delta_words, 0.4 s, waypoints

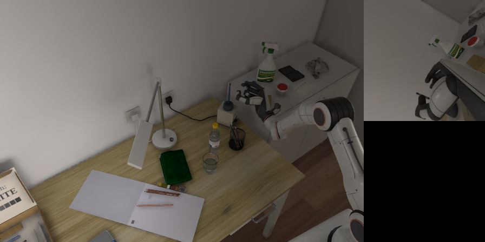R 255 1006 1174, -87 -16 47, 47 6 88, 27, tips 23 32 156, 23 100 156, 8 61 106, -14 57 93, -31 56 84. Camera 1271, -2 73 69, 100 3 0

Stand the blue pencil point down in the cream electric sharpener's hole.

R right 29 up 17 near 15 tipaway 0 open 1t500500499i500500500m500500500r500500500l500500500
